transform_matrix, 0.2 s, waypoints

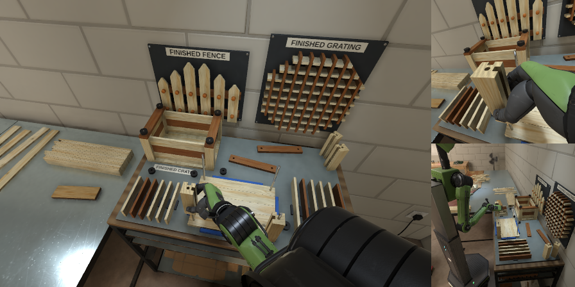R 417 -165 1018, 51 51 -69, 70 -71 0, 33, tips 15 21 124, 23 69 125, 7 69 126, -10 43 56. Base. Head -35 47. Camera 115 -46 1626, 56 -39 -73, -58 -82 0
matrix: 0.497 0.701 0.511 0.417 0.484 -0.713 0.507 -0.165 0.720 -0.005 -0.694 1.018; gripper: 0.033; thumb: 0.015 0.021 0.124; index: 0.023 0.069 0.125; middle: 0.007 0.069 0.126; ring: -0.010 0.043 0.056
base: 0.000 0.000 0.000
head: -0.614 0.819

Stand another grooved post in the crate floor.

matrix: 0.498 0.701 0.511 0.417 0.484 -0.713 0.506 -0.165 0.719 -0.005 -0.695 0.998; gripper: 0.018; thumb: 0.016 0.039 0.120; index: 0.022 0.060 0.123; middle: 0.006 0.061 0.122
